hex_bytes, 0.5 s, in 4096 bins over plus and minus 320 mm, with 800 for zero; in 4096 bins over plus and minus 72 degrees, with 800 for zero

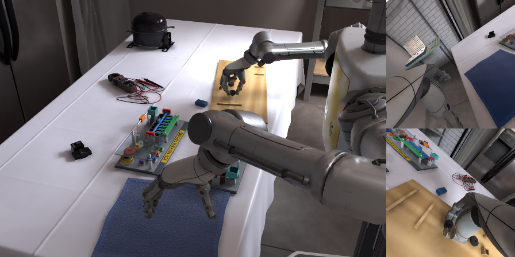R 154 838 1579, -1 100 0, -99 -1 13, 16, tips 16 33 134, 26 66 136, 7 66 135, -11 45 62. L -27 619 660, 0 100 0, 99 0 -15, 104, tips 9 10 133, 25 -112 135, 6 -113 135, -11 -113 131. Base. Camera 875, 0 54 84, 100 1 0

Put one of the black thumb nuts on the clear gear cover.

9188EF6127FC7FE667FC180080D7F98037F97FC8017F980080080E7F9800800800800800800000800800800800800800800800800800800800800800800
